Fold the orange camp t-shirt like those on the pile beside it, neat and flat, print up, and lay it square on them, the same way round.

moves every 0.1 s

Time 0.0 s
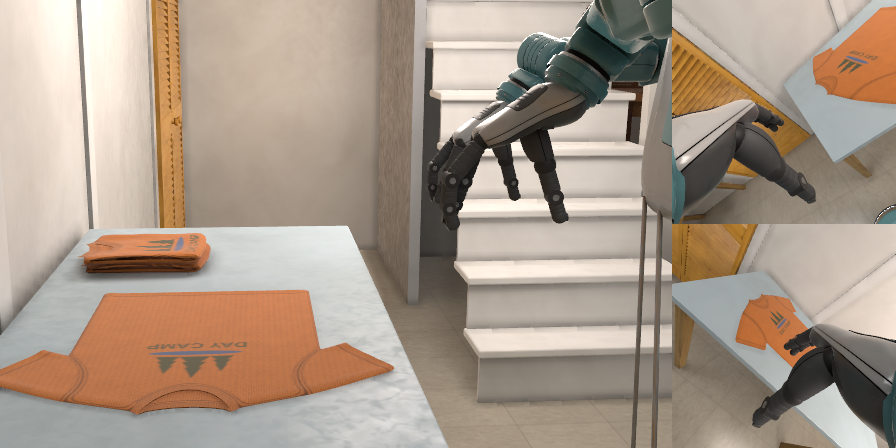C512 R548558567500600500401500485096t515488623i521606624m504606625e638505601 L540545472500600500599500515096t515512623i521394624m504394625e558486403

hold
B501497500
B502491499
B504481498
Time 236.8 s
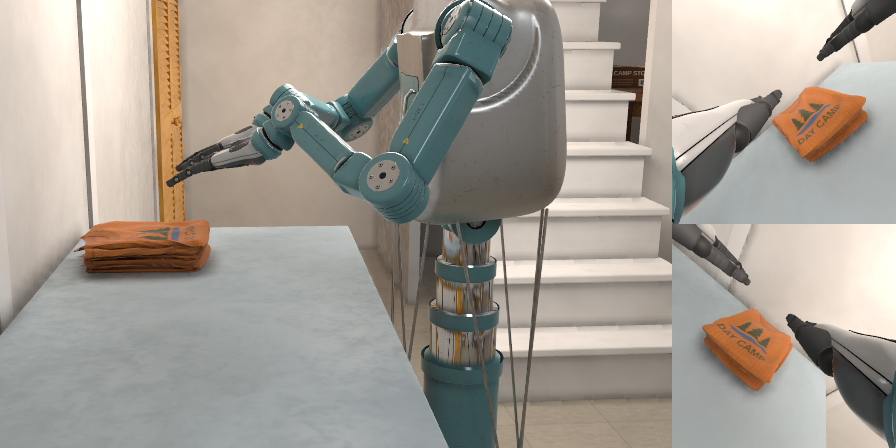C512 R439579705484597482404480478029t555604574i527643597m504653602e503551784 L443579659482597515598519495030t556396574i526356596m504346602e519561596

R504478507502500494500 L504477493500500493500
R503478507501500494500 L505479494499500494500
R503480507501500494500 L504480495499500494500
R503482506501500494500 L504482496500500494500
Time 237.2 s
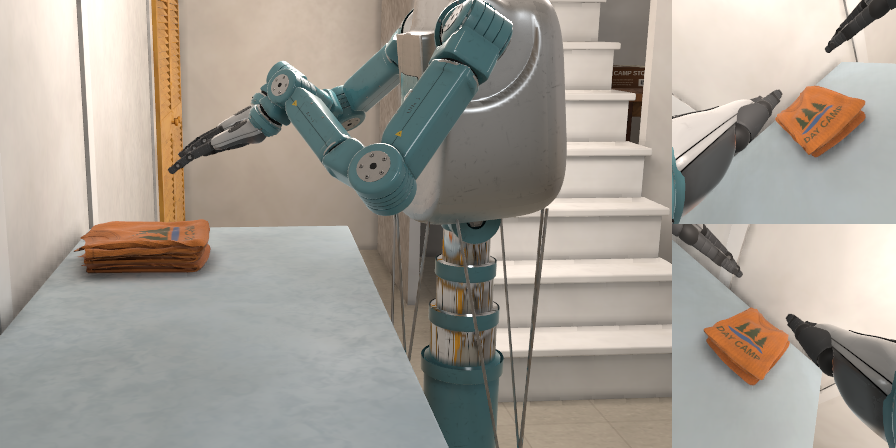C512 R441569708493598484403489478029t555604574i527643597m504653602e499546785 L445570656490599514599510495030t556396574i526356596m504346602e514557596

R502485505501500495500 L503484495500500495500
R501486505501500495500 L503486495500500495500
R501490504 L502490497
R501495502 L501495499
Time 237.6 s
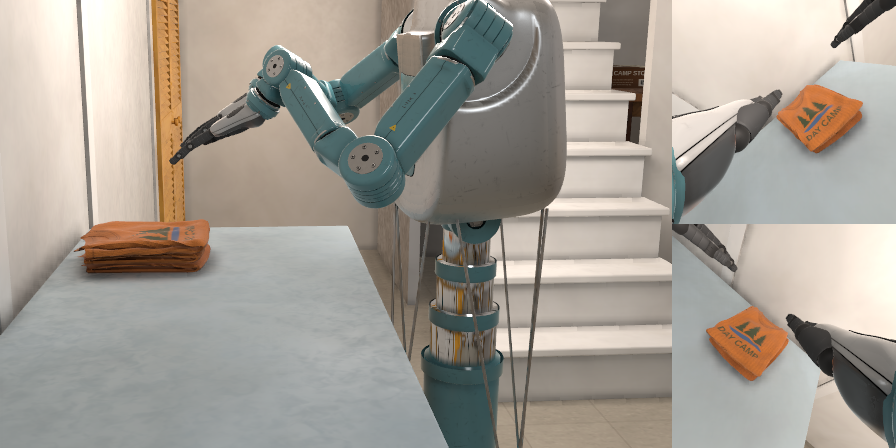C512 R442564710499599485403496477029t555604574i527643597m504653602e496543785 L447564655497599515600504495030t556396574i526356596m504346602e511555596

hold
hold
hold
hold
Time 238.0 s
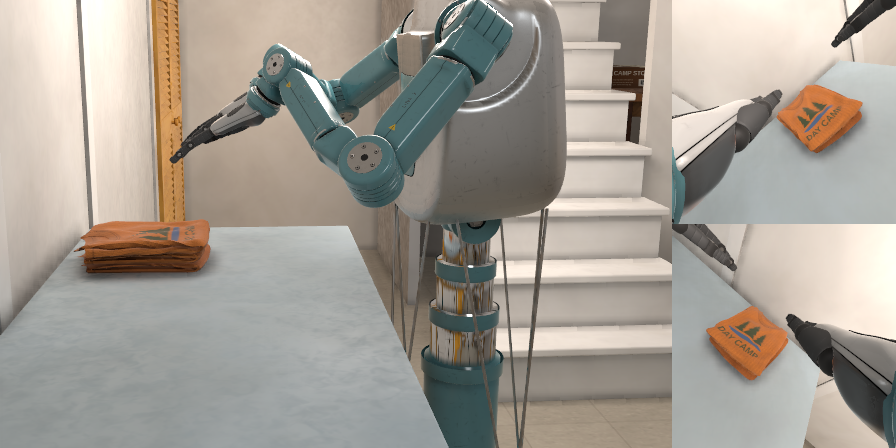C512 R442564710499599485403496477029t555604574i527643597m504653602e496543785 L447564655497599514600504495030t556396574i526356596m504346602e510554596

hold
hold
hold
hold
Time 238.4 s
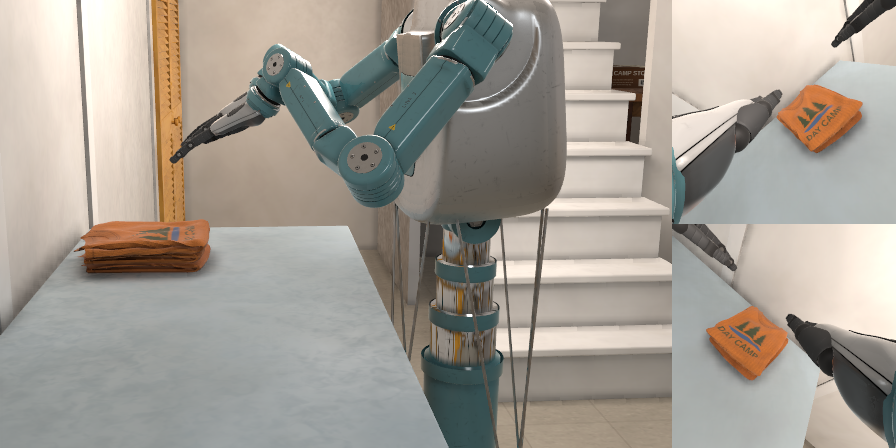C512 R442564710499599485403496477029t555604574i527643597m504653602e496543785 L447564655497599514600504495030t556396574i526356596m504346602e510554596

done
